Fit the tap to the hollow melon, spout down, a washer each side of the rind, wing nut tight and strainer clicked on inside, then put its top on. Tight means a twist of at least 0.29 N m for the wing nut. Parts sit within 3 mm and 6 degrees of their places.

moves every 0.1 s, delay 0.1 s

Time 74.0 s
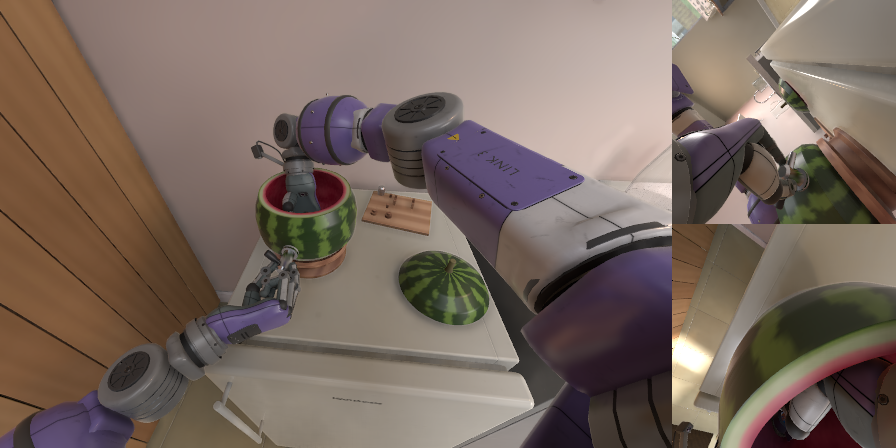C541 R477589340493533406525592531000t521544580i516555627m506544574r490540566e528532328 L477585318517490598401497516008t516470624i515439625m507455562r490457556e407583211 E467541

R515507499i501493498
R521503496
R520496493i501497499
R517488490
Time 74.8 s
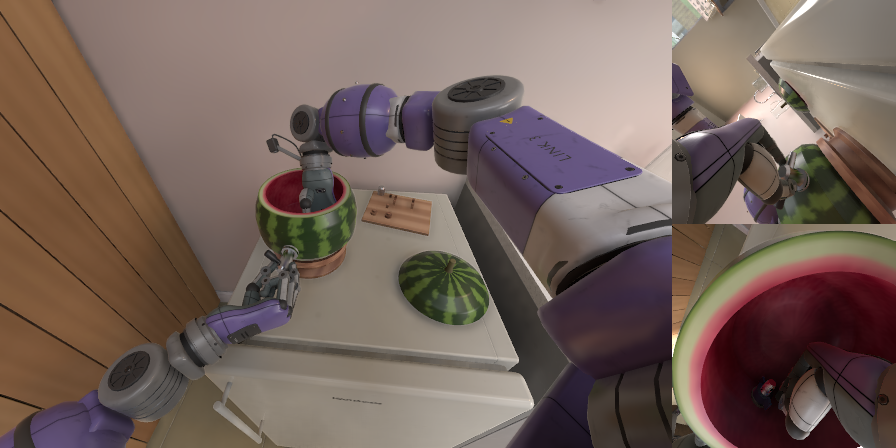C541 R486582336492534406524592531000t521544580i518548625m506544574r490540566e543526329 L477585318517490598401497516009t516470624i515439625m507455562r490457556e407583212 E467541

R498496500
hold
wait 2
R498499500
R497497501
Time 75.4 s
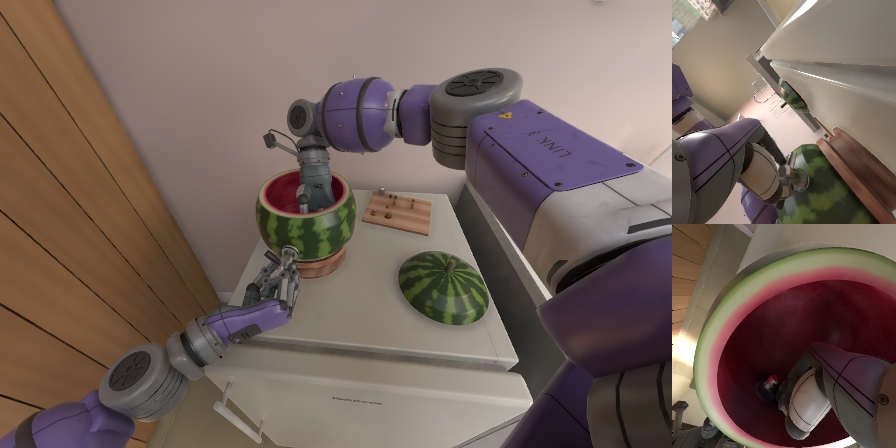C541 R486582336492533406524592531000t521544580i518548625m506544574r490540566e542526329 L477585318517490598401497516009t516470624i515439625m507455562r490457556e407583212 E467541

R496496501
R496497501
R496498501
R496498501i500498500
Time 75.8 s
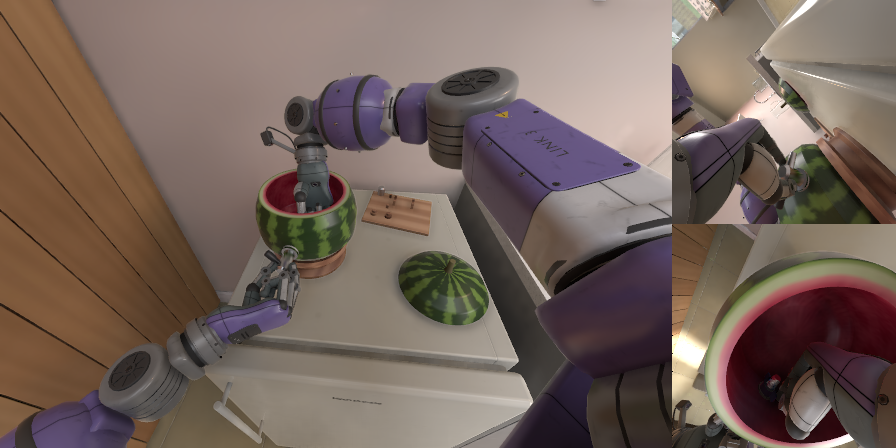C541 R485580337492533406524592531000t521544580i518549625m506544574r490540566e540525329 L477585318517490598401497516009t516470624i515439625m507455562r490457556e407583212 E467541

R495497501i500498500
R495498501i500498499
R494498500i500496499
R493498501i501494498
